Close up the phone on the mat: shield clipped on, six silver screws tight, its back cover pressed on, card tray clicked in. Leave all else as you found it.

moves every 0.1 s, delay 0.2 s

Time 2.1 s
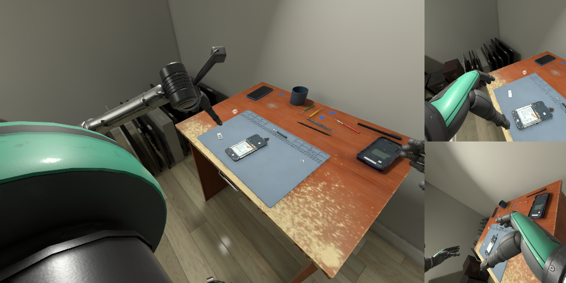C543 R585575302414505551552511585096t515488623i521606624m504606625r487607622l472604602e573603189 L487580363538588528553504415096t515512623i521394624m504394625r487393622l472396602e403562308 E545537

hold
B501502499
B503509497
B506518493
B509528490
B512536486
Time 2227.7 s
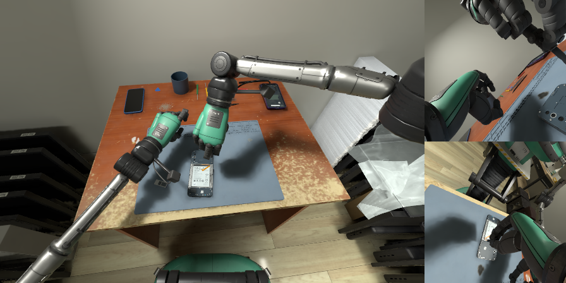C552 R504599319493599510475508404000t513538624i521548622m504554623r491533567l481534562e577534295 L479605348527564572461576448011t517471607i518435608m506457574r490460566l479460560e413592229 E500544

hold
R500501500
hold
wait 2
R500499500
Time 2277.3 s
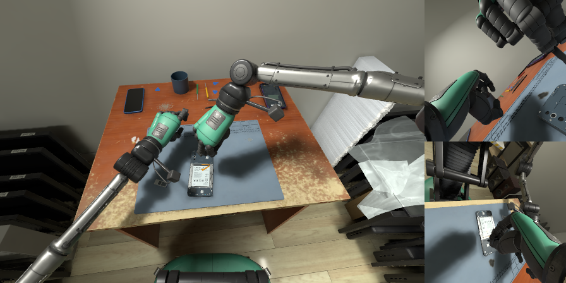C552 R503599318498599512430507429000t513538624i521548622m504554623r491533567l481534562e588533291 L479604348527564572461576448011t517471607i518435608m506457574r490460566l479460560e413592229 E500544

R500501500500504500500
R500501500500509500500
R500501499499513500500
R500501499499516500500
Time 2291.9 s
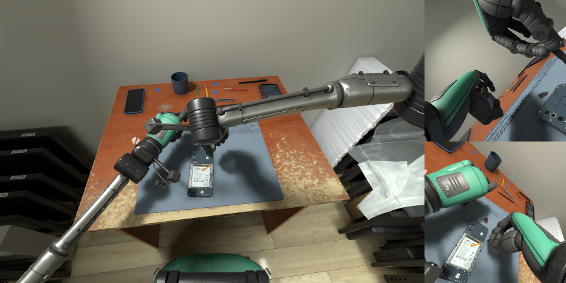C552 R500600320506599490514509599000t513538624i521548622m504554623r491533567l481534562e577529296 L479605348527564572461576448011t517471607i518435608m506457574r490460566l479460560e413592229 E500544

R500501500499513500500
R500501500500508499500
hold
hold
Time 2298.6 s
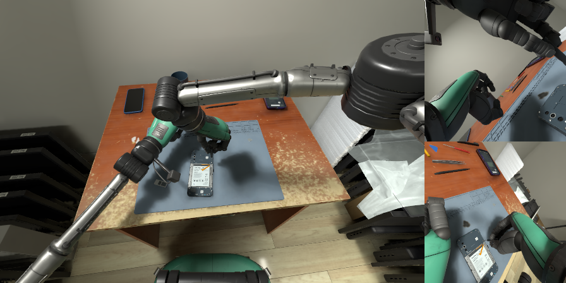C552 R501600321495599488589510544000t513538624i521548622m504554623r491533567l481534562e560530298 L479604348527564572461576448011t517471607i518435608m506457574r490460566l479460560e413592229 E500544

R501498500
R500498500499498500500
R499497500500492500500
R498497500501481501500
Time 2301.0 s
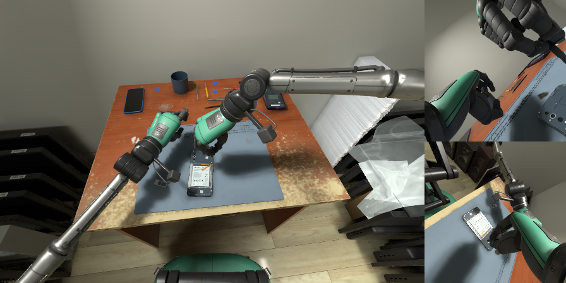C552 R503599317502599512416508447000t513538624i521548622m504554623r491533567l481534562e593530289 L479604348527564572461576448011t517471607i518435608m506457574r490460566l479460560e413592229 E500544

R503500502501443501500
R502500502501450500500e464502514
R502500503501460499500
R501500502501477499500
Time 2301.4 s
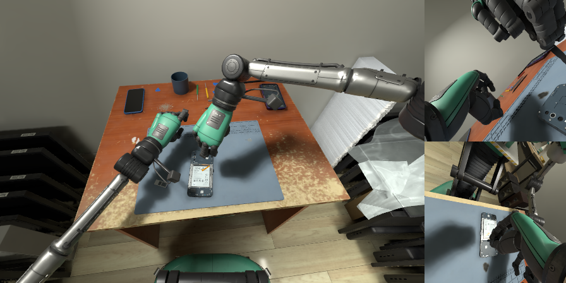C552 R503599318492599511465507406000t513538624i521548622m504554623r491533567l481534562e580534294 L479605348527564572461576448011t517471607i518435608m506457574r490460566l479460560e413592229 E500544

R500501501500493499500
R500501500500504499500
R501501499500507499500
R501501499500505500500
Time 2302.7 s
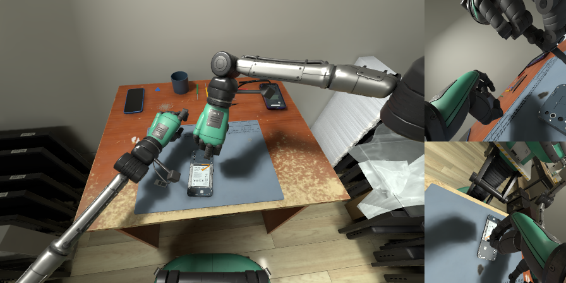C552 R504599319492599510475508404000t513538624i521548622m504554623r491533567l481534562e577534295 L479604348527564572461576448011t517471607i518435608m506457574r490460566l479460560e413592229 E500544

R500500499500504500500
hold
hold
R500500500500502500500
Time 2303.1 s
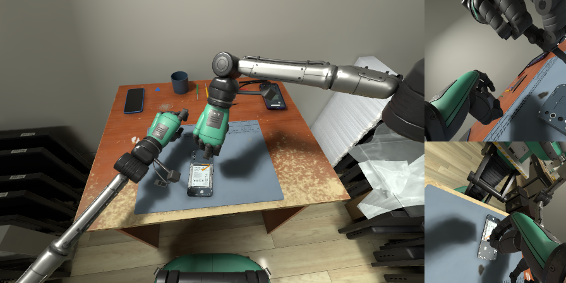C552 R504599318493599510471508404000t513538624i521548622m504554623r491533567l481534562e578534295 L479604348527564572461576448011t517471607i518435608m506457574r490460566l479460560e413592229 E500544

R500500500500504500500
hold
hold
R499499500500502500500
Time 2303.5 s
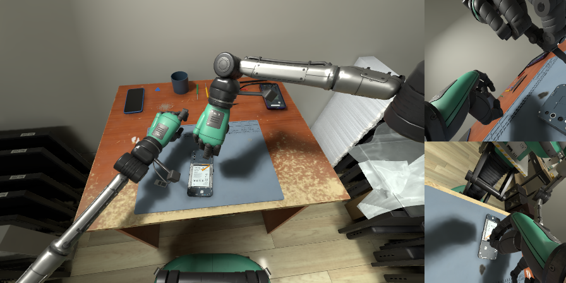C552 R504599319493599510468508406000t513538624i521548622m504554623r491533567l481534562e579534295 L479604348527564572461576448011t517471607i518435608m506457574r490460566l479460560e413592229 E500544

R499499500500504500500
hold
hold
R500500500
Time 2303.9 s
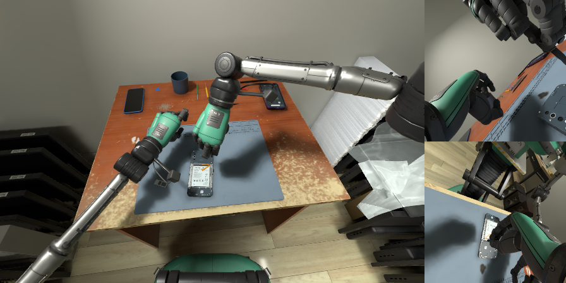C552 R503599319493599511465508407000t513538624i521548622m504554623r491533567l481534562e580534294 L479604348527564572461576448011t517471607i518435608m506457574r490460566l479460560e413592229 E500544

R500501500
hold
hold
hold
hold
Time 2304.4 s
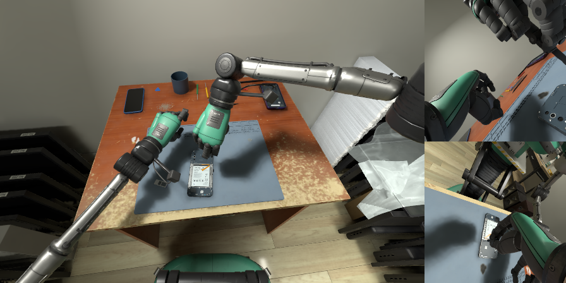C552 R503599319493599511465508407000t513538624i521548622m504554623r491533567l481534562e580534294 L479604348527564572461576448011t517471607i518435608m506457574r490460566l479460560e413592229 E500544

R500499500
R500499500500501500500
R500499499500502500500e501495500
R500499499500504500500e503496499
R500499500500504500500
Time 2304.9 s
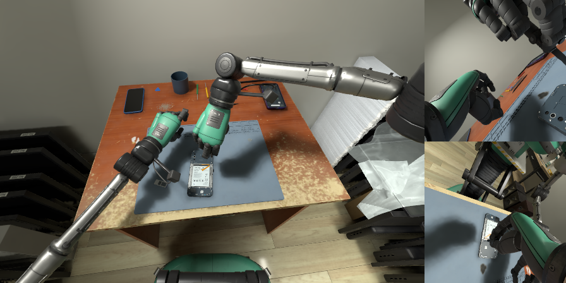C552 R503599319493599511464508407000t513538624i521548622m504554623r491533567l481534562e580534294 L479604348527564572461576448011t517471607i518435608m506457574r490460566l479460560e413592229 E500544

R500500500500503500500
hold
hold
hold
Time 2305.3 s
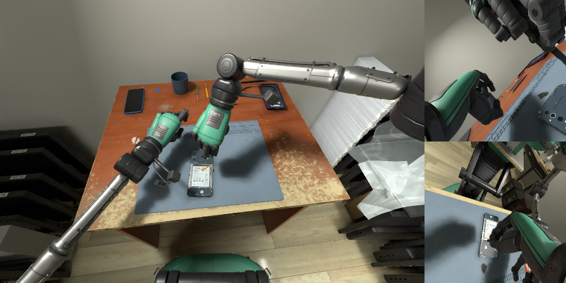C552 R503599319494599511460508409000t513538624i521548622m504554623r491533567l481534562e581534294 L479605348527564572461576448011t517471607i518435608m506457574r490460566l479460560e413592229 E500544

R500500500500502500500
R500500500500504500500
hold
hold
hold
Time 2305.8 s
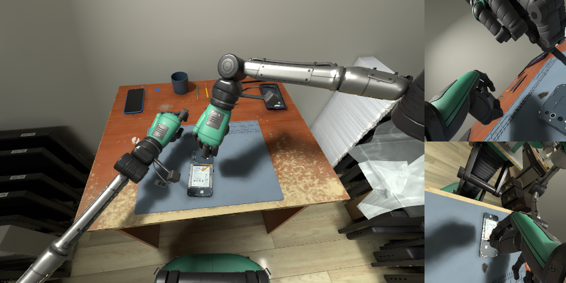C552 R503600319494599511456508410000t513538624i521548622m504554623r491533567l481534562e581534294 L479605348527564572461576448011t517471607i518435608m506457574r490460566l479460560e413592229 E500544

R500499499500502500500
R500499499500503500500
R500500499500503500500
hold
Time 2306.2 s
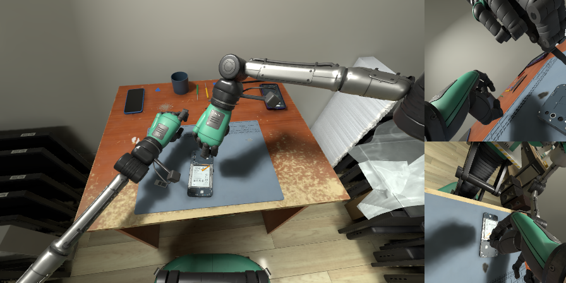C552 R503599318495599511454508411000t513538624i521548622m504554623r491533567l481534562e582534294 L479605348527564572461576448011t517471607i518435608m506457574r490460566l479460560e413592229 E500544

R500500500
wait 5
R500501500
hold
hold
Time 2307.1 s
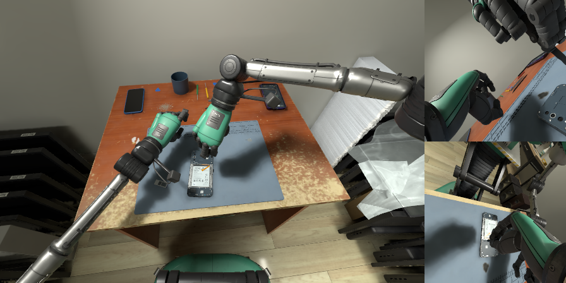C552 R503600319495599511453508412000t513538624i521548622m504554623r491533567l481534562e582534294 L479605348527564572461576448011t517471607i518435608m506457574r490460566l479460560e413592229 E500544

hold
hold
R500499499
R500498500
R500498500500501500500
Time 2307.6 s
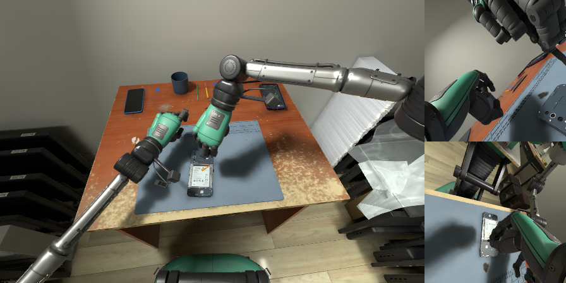C552 R503600318495599511453508412000t513538624i521548622m504554623r491533567l481534562e582534294 L479605348527564572461576448011t517471607i518435608m506457574r490460566l479460560e413592229 E500544

R500499500500502500500
R500500499500503500500
R500500500500504500500
R500500500
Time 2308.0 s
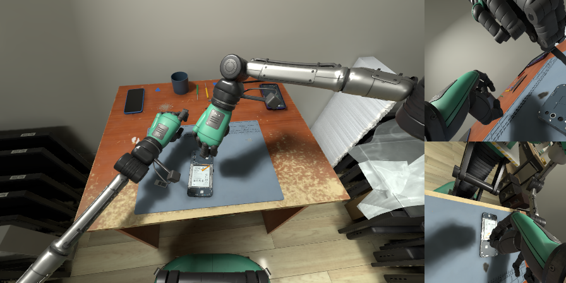C552 R503599318495599511451508413000t513538624i521548622m504554623r491533567l481534562e583534293 L479605348527564572461576448011t517471607i518435608m506457574r490460566l479460560e413592229 E500544

hold
hold
R500500499500502500500
R500500499500504500500
hold
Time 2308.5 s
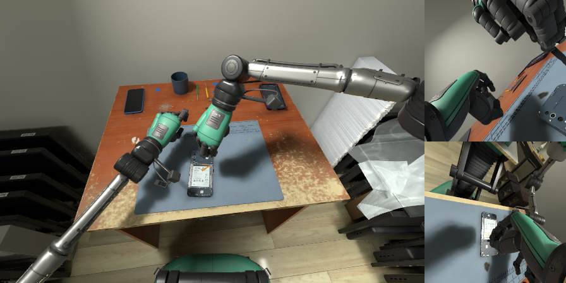C552 R503599318496599512448508415000t513538624i521548622m504554623r491533567l481534562e583534293 L479605348527564572461576448011t517471607i518435608m506457574r490460566l479460560e413592229 E500544

hold
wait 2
R500500500
hold
hold
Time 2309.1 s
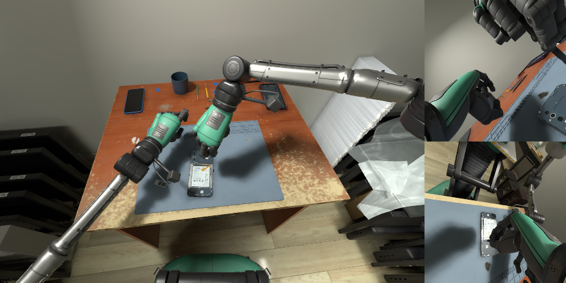C552 R503600318496599512446508416000t513538624i521548622m504554623r491533567l481534562e584534293 L479605348527564572461576448011t517471607i518435608m506457574r490460566l479460560e413592229 E500544

R500500500
hold
hold
hold
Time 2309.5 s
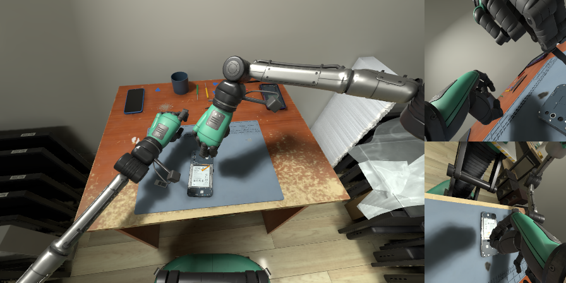C552 R503600318496599512446508416000t513538624i521548622m504554623r491533567l481534562e584534293 L479605348527564572461576448011t517471607i518435608m506457574r490460566l479460560e413592229 E500544

R500499500
R500499500500501500500
R499499500500502500500
R500499499500504500500
R500499499500505500500
hold
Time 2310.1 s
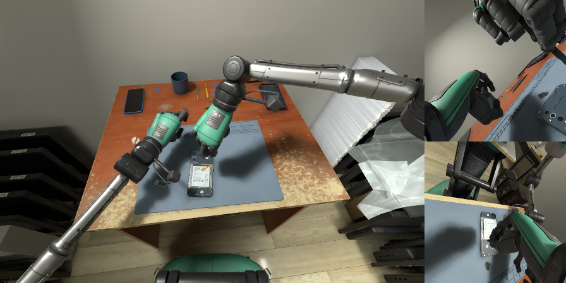C552 R503600318496599512445508417000t513538624i521548622m504554623r491533567l481534562e584534293 L479605348527564572461576448011t517471607i518435608m506457574r490460566l479460560e413592229 E500544

hold
R499500500500502500500
R499500500500503500500
R500500500500503500500
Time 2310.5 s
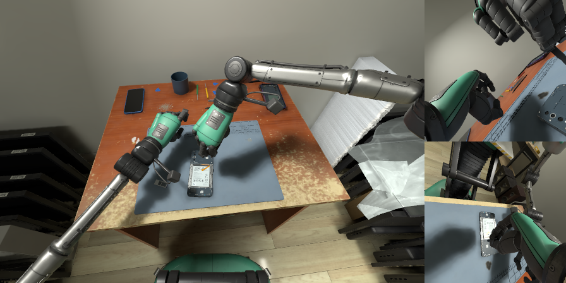C552 R503599318497599512441508419000t513538624i521548622m504554623r491533567l481534562e585534292 L479605348527564572461576448011t517471607i518435608m506457574r490460566l479460560e413592229 E500544

hold
hold
hold
R500500499500502500500e501496500
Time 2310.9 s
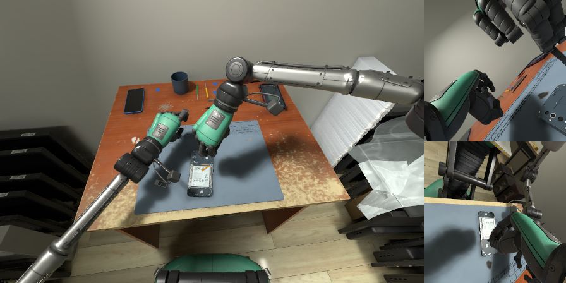C552 R503599318497599512439508421000t513538624i521548622m504554623r491533567l481534562e586534292 L479605348527564572461576448011t517471607i518435608m506457574r490460566l479460560e413592229 E500544

R500500499500503500500
R500499499500503500500
hold
R500499500
hold
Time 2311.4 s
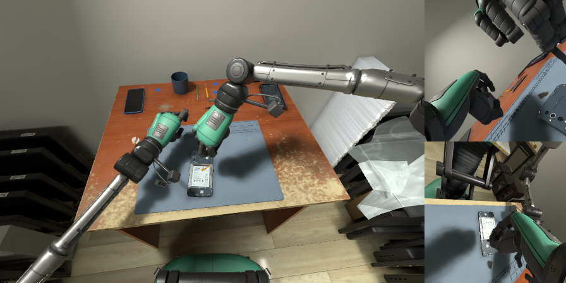C552 R503600318498599512436508423000t513538624i521548622m504554623r491533567l481534562e586533292 L479605348527564572461576448011t517471607i518435608m506457574r490460566l479460560e413592229 E500544

hold
R500500500500502500500
R500500500500503500500
R500500500500503500500
hold
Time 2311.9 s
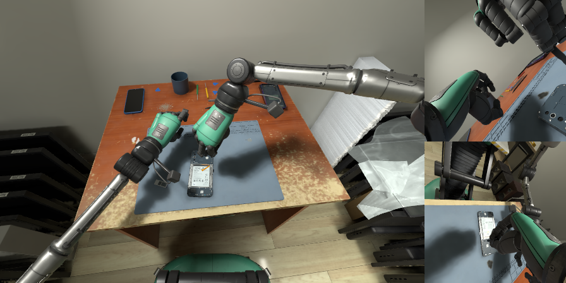C552 R503600318498599512434508425000t513538624i521548622m504554623r491533567l481534562e587533292 L479605348527564572461576448011t517471607i518435608m506457574r490460566l479460560e413592229 E500544

hold
hold
R500500500
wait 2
R500500499
